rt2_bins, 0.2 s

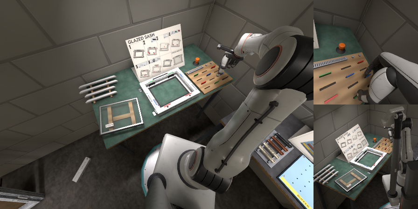R 726 -57 101, -10 4 -99, 98 -14 -11, 37, tips 21 26 177, 21 107 178, 9 62 105, -14 57 94, -30 55 84. Base. Camera 4 177 698, 46 15 -87, 32 -95 0

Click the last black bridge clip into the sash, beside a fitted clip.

0 135 108 126 126 121 88 184 128 128 128 128 128 128 128 128 128 128 128 128 128 128 128 128 128 128
